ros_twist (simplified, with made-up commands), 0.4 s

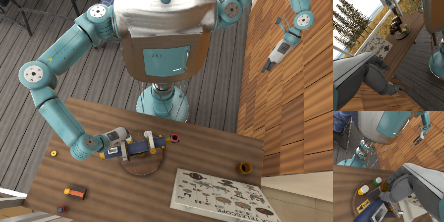R 435 -227 233, 0 1 -100, -46 89 1, 17, tips 15 25 124, 16 69 125, 6 44 74. L 171 460 305, 0 0 -100, -77 64 0, 33, tips 15 -14 124, 15 -80 125, 6 -44 74. Base. Camera 645 -71 1122, -34 6 -94, 10 99 2

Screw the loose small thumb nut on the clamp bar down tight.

right_twist: {linear: {x: -0.001, y: 0.001, z: 0.001}, angular: {x: 0.01, y: 0.00, z: 0.48}}
right_gripper: {position: 0.011}
right_thumb: {thumb_x: 0.000, thumb_y: -0.001, thumb_z: 0.000}
right_index: {index_x: -0.002, index_y: 0.014, index_z: 0.000}
right_middle: {middle_x: 0.000, middle_y: 0.000, middle_z: 0.000}
left_twist: {linear: {x: 0.000, y: 0.000, z: 0.000}, angular: {x: 0.00, y: 0.00, z: 0.00}}
left_gripper: {position: 0.033}
left_thumb: {thumb_x: 0.000, thumb_y: 0.000, thumb_z: 0.000}
left_index: {index_x: 0.000, index_y: 0.000, index_z: 0.000}
left_middle: {middle_x: 0.000, middle_y: 0.000, middle_z: 0.000}
cmd_vel: {linear: {x: 0.000, y: 0.000}, angular: {z: 0.000}}
